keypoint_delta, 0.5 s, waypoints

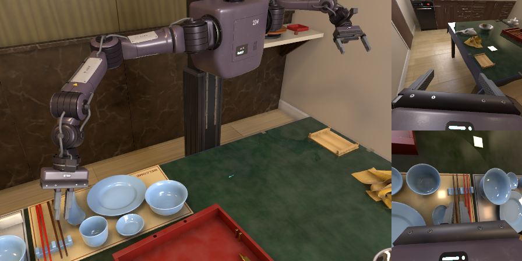R -351 630 605, -10 87 -49, -83 -34 -44, 12. L 702 444 1395, 15 50 -85, -99 4 -15, 110. Base. Camera 695, 0 53 85, 100 0 0

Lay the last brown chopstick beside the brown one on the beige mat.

R510406538555515530481500490 L500500500500499500500500500 B500500500
